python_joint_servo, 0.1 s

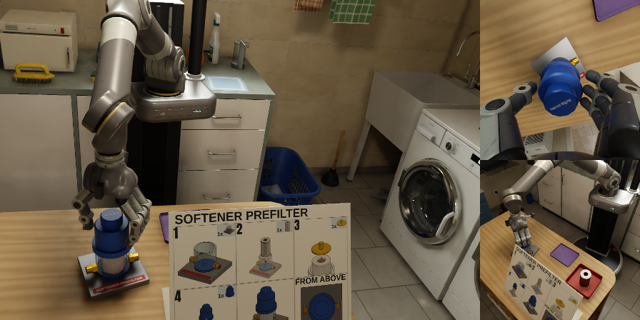R joints 38 49 20 69 -38 76 -95, 672 -299 149, 0 0 -100, 54 84 0, 88, tips 0 -56 176, 30 55 178, 0 55 178, -30 54 178. Torso joints 775. Camera 1481 -435 814, -76 42 -49, 42 90 13
arm.servo_j([0.655, 0.849, 0.351, 1.208, -0.662, 1.331, -1.667])
arm.gripper.move(0.088)
arm.move_thumb(0.000, -0.056, 0.176)
arm.move_index(0.030, 0.055, 0.178)
arm.move_middle(0.000, 0.055, 0.178)
arm.move_ring(-0.030, 0.054, 0.178)
torso.move(0.775)

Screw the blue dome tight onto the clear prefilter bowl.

arm.servo_j([0.693, 0.865, 0.422, 1.201, -0.726, 1.348, -2.070])
arm.move_middle(0.000, 0.054, 0.178)
arm.move_ring(-0.030, 0.055, 0.178)
